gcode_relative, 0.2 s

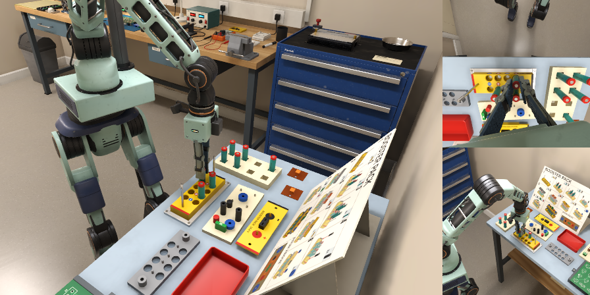R 493 80 920, 0 0 -100, -54 84 0, 17. Base. Camera 1076 -355 1488, -63 54 -56, 64 77 3

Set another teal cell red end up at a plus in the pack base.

G91 G1 X0.1 Y-0.1 Z-0.5 A0.0 B0.0 C0.0 S31.6
